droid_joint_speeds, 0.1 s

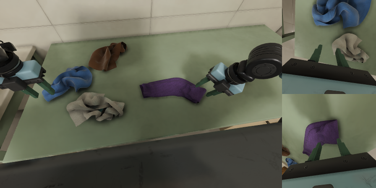R joints 128 80 -111 129 81 -60 96, 425 -315 873, 25 24 -94, -67 -66 -34, 51. L joints 111 62 -78 115 89 -96 59, 457 306 933, 0 0 -100, 11 -99 0, 45. Torso joints 393. Base. Head -8 58. Camera 188 -9 1281, 52 -7 -85, -14 -99 0

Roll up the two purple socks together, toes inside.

[-0.01, 0.01, 0.00, -0.01, -0.01, -0.03, 0.06, 0.54, -0.01, 0.00, 0.00, -0.02, 0.00, 0.01, -0.02, 0.59, 0.000, 0.000, 0.000, 0.00, 0.00, 0.00]
